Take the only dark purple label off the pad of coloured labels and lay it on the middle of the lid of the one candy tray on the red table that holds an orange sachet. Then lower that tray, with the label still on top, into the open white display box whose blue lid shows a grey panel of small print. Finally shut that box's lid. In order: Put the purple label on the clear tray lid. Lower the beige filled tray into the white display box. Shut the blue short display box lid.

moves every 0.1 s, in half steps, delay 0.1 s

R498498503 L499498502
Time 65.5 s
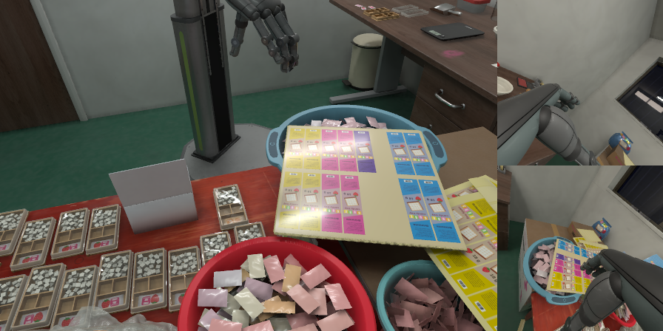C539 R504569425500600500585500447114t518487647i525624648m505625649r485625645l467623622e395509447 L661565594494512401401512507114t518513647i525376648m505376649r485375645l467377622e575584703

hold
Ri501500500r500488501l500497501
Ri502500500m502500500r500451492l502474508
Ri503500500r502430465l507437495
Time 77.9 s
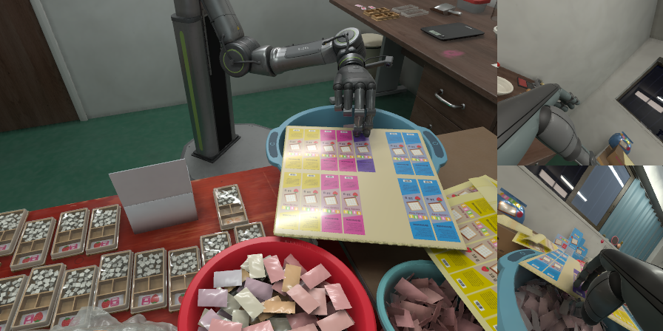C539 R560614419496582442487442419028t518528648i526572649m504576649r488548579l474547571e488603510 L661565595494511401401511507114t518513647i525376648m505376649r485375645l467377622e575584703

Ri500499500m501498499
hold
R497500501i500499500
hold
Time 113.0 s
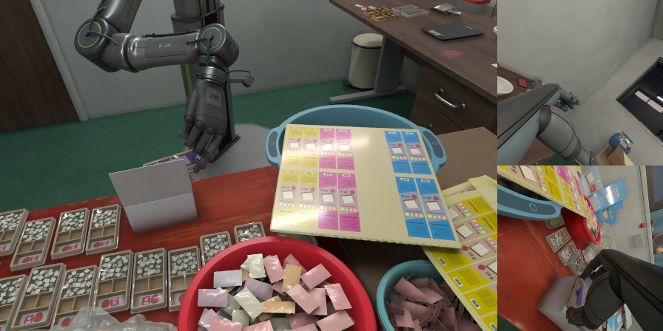C539 R463617404452586487526500403038t518517648i517592649m508553574r488551566l474550561e402573469 L661565594494512401401511507114t518513647i525376648m505376649r485375645l467377622e575584703

R489498498
hold
hold
hold
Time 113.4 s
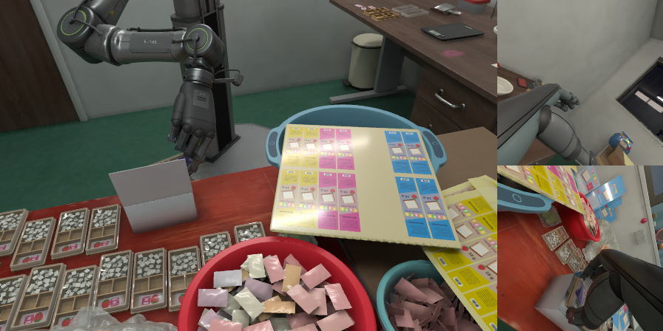C539 R460618403456589488526500403038t518517648i517592649m508553574r488551566l474550561e397567468 L661565594494512401401511507114t518513647i525376648m505376649r485375645l467377622e575584703

hold
hold
hold
R494498501501500494500
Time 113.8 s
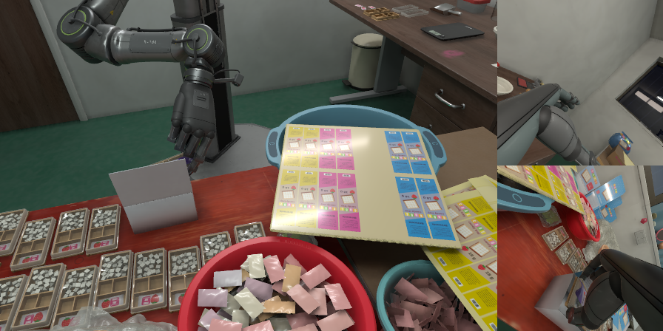C539 R460618403456589488526500403038t518517648i517592649m508553574r488551566l474550561e397567468 L661565594494512401401511507114t518513647i525376648m505376649r485375645l467377622e575584703

R489500498503500488500
R483502497505500477500
R480502495506500471500
R477502495508500468500
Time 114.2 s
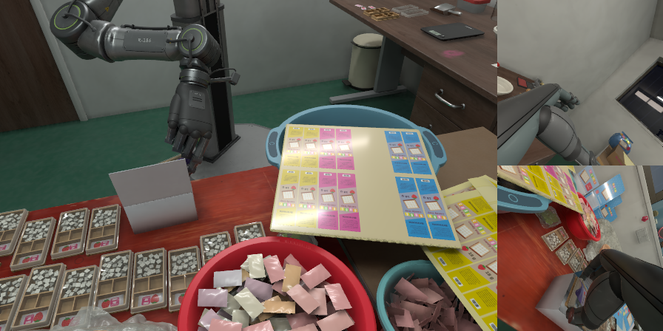C539 R459618403461591489526500403038t518517648i517592649m508553574r488551566l474550561e393563467 L661565594494512401401511507114t518513647i525376648m505376649r485375645l467377622e575584703

R477502495508500468500
R479502496508500468500
R480502497507500469500
R485502498506500471500
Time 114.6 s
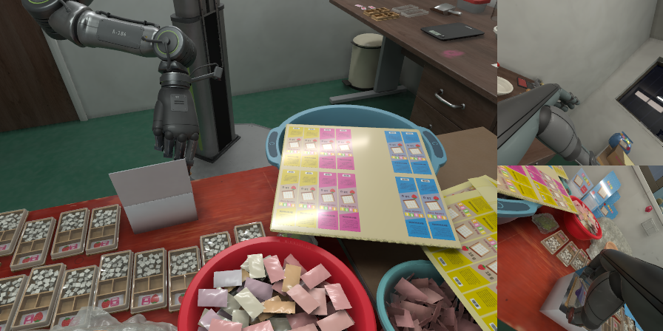C539 R456620402479597494526500403038t518517648i517592649m508553574r488551566l474550561e383549466 L661565594494512401401511507114t518513647i525376648m505376649r485375645l467377622e575584703

R489504498505500473500
R493504500507500474500
R493504500507502474500
R493504500506500475500
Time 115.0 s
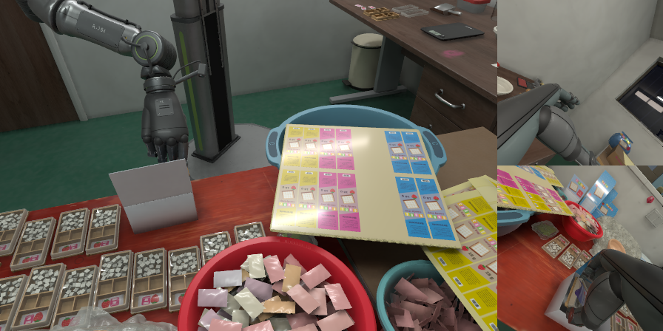C539 R455621401495600498526500403038t518517648i517592649m508553574r488551566l474550561e378540466 L661565594494512401401511507114t518513647i525376648m505376649r485375645l467377622e575584703

R494504501506500475500
R494506501504500479500
R498506503502500485500
R502508504501500491500
